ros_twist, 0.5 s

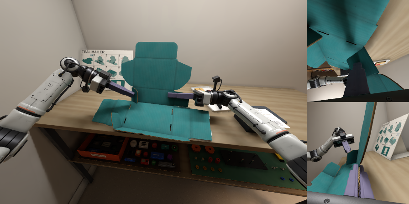R 609 11 113, 1 100 -4, 94 -3 -35, 2. L 574 201 117, 24 -81 -53, 96 28 1, 0. Base. Head 10 34. Camera 157 15 365, 82 15 -55, 18 -98 0

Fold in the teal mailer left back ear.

right_twist: {linear: {x: 0.000, y: 0.000, z: 0.000}, angular: {x: 0.00, y: 0.00, z: 0.00}}
right_gripper: {position: 0.000}
left_twist: {linear: {x: -0.010, y: 0.103, z: 0.003}, angular: {x: 0.00, y: 0.00, z: 0.00}}
left_gripper: {position: 0.000}
cmd_vel: {linear: {x: 0.000, y: 0.000}, angular: {z: 0.000}}
head: {pan: 0.00, tilt: 0.00}
